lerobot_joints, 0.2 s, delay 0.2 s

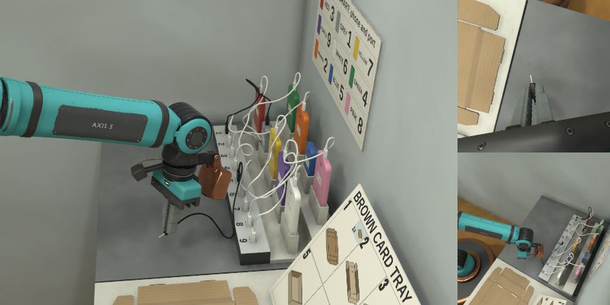R joints 10 -1 114 -3 78 -4, 565 -105 83, -20 -1 -98, 9 100 -3, 8. Base. Camera -73 -940 976, 57 60 -56, 74 -67 3
{"j1.pos": 10.5, "j2.pos": -1.1, "j3.pos": 114.0, "j4.pos": -3.0, "j5.pos": 78.3, "j6.pos": -4.3, "grip.pos": 7, "forward.pos": 0.0, "left.pos": 0.0, "turn_left.pos": 0.0}

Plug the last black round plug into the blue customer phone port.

{"j1.pos": 8.0, "j2.pos": 0.3, "j3.pos": 106.0, "j4.pos": -3.5, "j5.pos": 71.7, "j6.pos": 12.6, "grip.pos": 0, "forward.pos": 0.0, "left.pos": 0.0, "turn_left.pos": 0.0}
